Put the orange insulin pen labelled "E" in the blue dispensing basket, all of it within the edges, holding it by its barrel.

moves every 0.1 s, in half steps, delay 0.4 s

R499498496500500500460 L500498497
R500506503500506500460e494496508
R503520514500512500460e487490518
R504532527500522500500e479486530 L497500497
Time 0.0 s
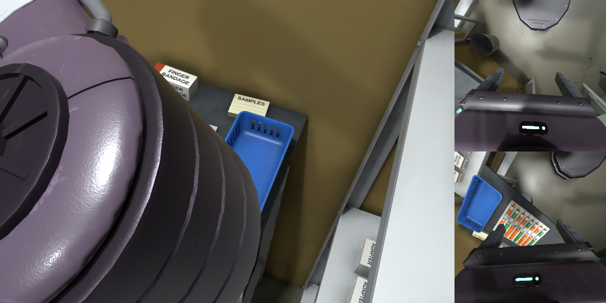C553 R464609337500600500408500461110e490533269 L363616300500600500408500461110e298535265

R504544538500530500460e472484540
R506548545501532499460e470490547
R504548547503534500460e477506551
R504550547503534500460e481520552
R506550545503534500467
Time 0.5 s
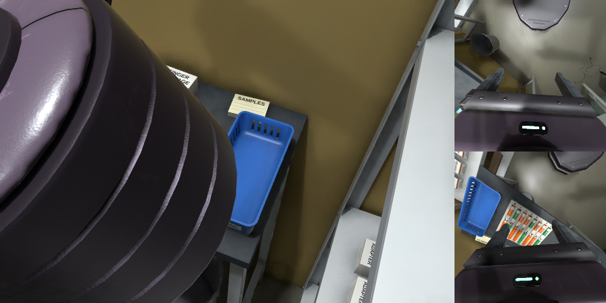C553 R464615342500600499404500473085e487531272 L363616299500600500408500461110e298535265

R506550542501534501500
R506552542501534501500
R504552538501532499500
R503548531501528499500
R503538523503524500500
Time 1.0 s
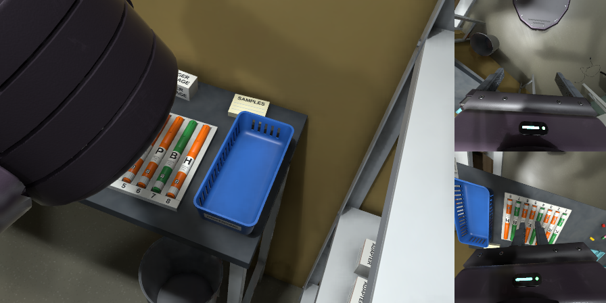C553 R466630356500600500400500505016e481533285 L363616300500600500408500461110e298535265

R501528513503518500500
R500516506500510500500
R500506500500504500500
hold
hold
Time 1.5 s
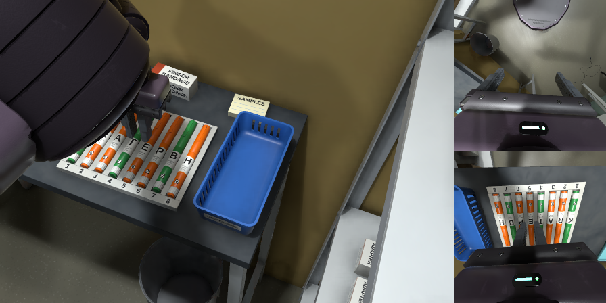C553 R467643365500600500405500532016e476540296 L362616300500600500408500461110e298535265

hold
hold
R499496496
R497494494
R499494493
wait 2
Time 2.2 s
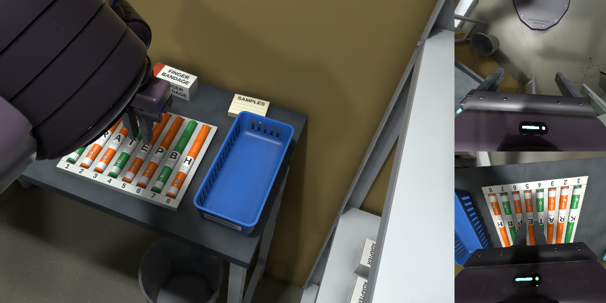C553 R467645366500600500406500535016e475542297 L363616299500600500408500461110e298535265

hold
R500510497
R500522497
R501526496
R500524497
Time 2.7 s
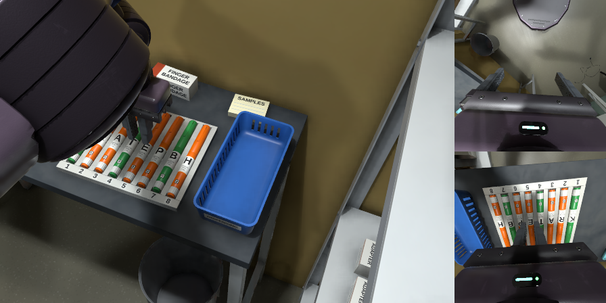C553 R467645365500600500406500535016e475541297 L363616299500600500408500461110e298535265

R500522497
R499520496
R499516496
R500510497
R500506497
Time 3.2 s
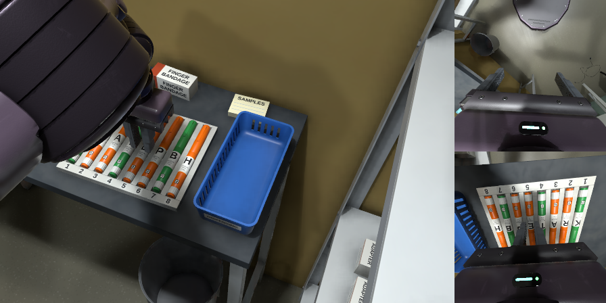C553 R468651365500600500406500535016e475544298 L363616300500600500408500461110e298535265

hold
R500502494
hold
hold
R501502496500500500493
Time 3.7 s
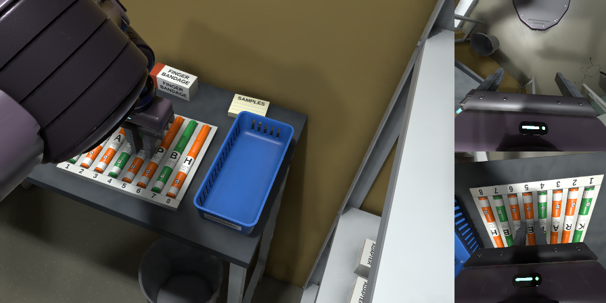C553 R467655366500600500406500535016e474546300 L362616299500600500408500461110e298535265

hold
hold
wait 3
R500494494
R500480494
R504454496
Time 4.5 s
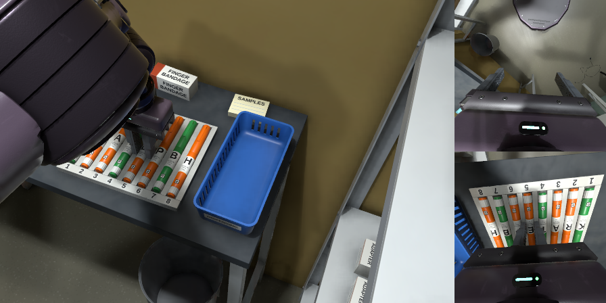C553 R467655366500600500406500535015e475546300 L362616299500600500408500461110e298535265

R511424494
R530422485
R557442475500502500500 L499498496
R579468469
R588486469499502499500
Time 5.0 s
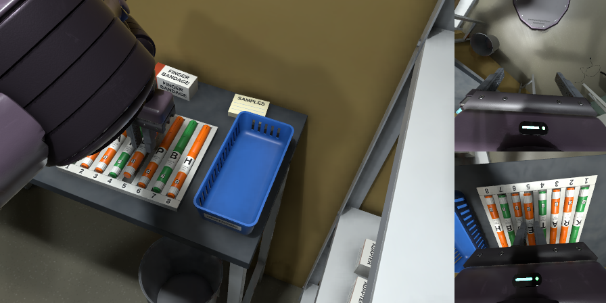C553 R469648365500600500406500535015e476544298 L363616300500600500408500461110e298535265

R591496469
R589498468500502497500
R584496468501504499500
R576496469
R564498473
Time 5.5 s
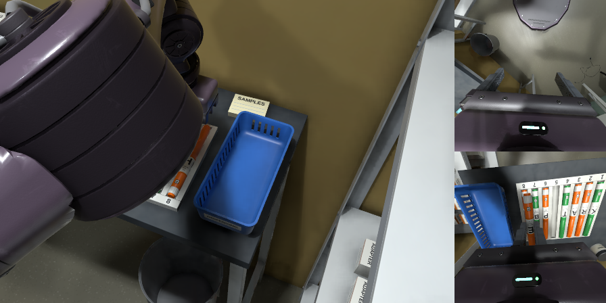C553 R487638359499600500407500536015e483542288 L363616299500600500408500461110e298535265

R547498479
R528496486
hold
hold
hold
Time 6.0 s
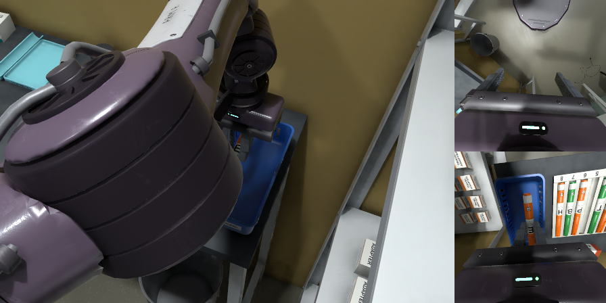C553 R508638352500600500407500538015e488545282 L363616299500600500408500461110e298535265

hold
hold
R499498493
hold
R497498494
hold
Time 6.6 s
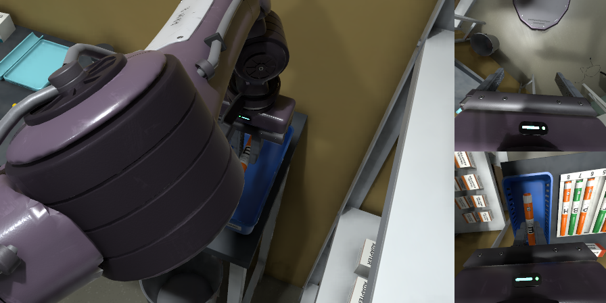C553 R511638351500600500407500538015e489545282 L363616300500600500408500461110e298535265

hold
R499514496
R499530496500498500500
R497542494
R497546497500498500500
R499544496500498500500
R499534496
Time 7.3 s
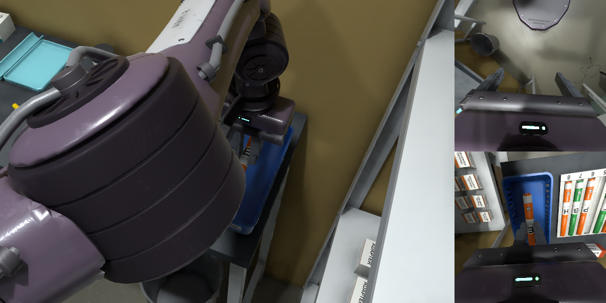C553 R511639351500600500407500538015e489546282 L363616299500600500408500461110e298535265

R497526494
R497516494
R499508496
R499504496
hold
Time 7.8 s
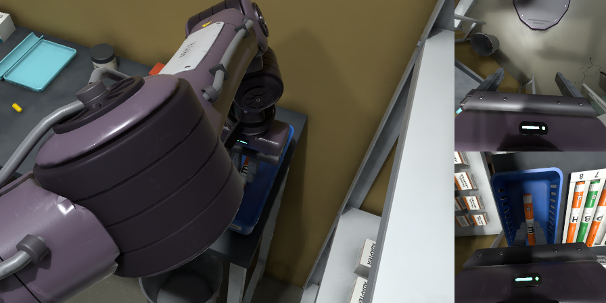C553 R511652351500600499407500536015e489552285 L363616300500600500408500461110e298535265

hold
R499496493500500500519
hold
hold
hold
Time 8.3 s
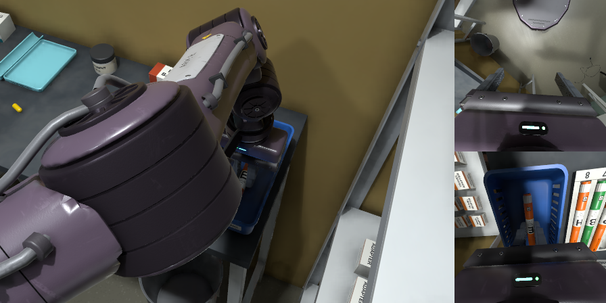C553 R511655351500600500407500536015e489553285 L363616300500600500408500461110e298535265

hold
R499498496
R499494496
R499472496
R497446494
R497418494e496460487
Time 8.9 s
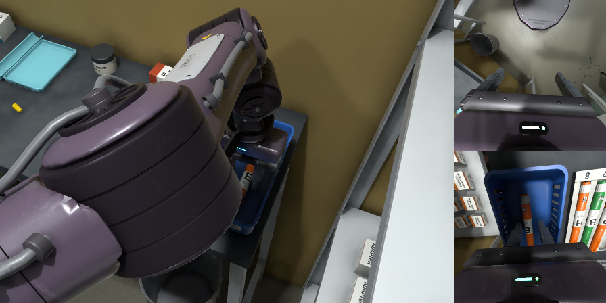C553 R511655351500600500407500536034e489553285 L363616300500600500408500461110e298535265

R499404493e490450490
R499420493
R497448494
R499476496
R500490497
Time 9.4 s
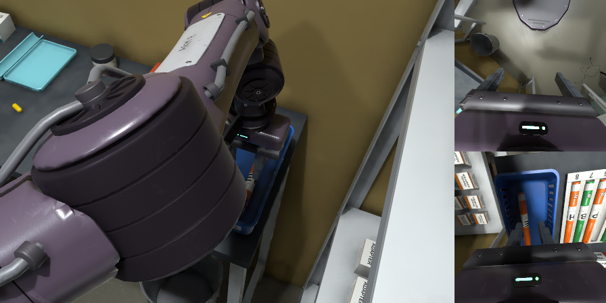C553 R510645352500600500407500536034e489548283 L363616300500600500408500461110e298535265

hold
hold
R497498494
hold
hold
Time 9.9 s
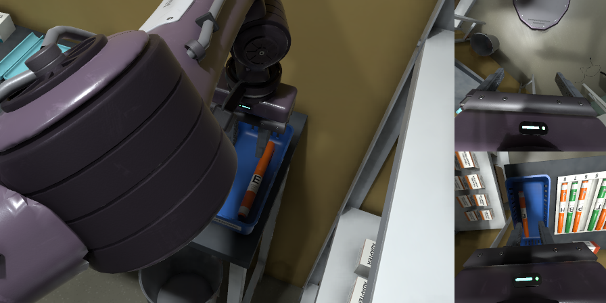C553 R511632351500600500407500536034e488542282 L363616300500600500408500461110e298535265

hold
hold
hold
hold
hold
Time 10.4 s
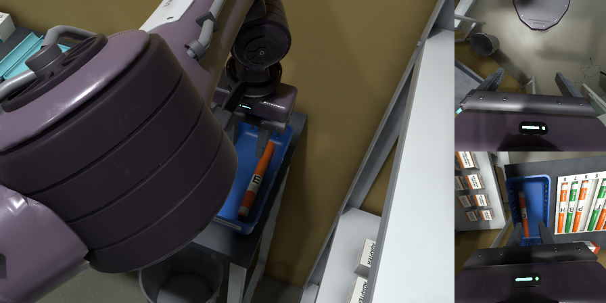C553 R511632351500600500407500536034e488542282 L363616299500600500408500461110e298535265

hold
hold
hold
hold
hold
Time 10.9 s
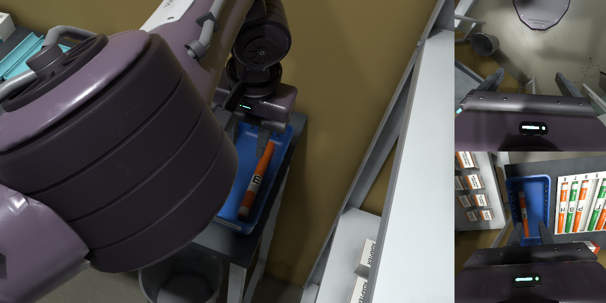C553 R511632351500600500407500536034e488542282 L363616300500600500408500461110e298535265

done
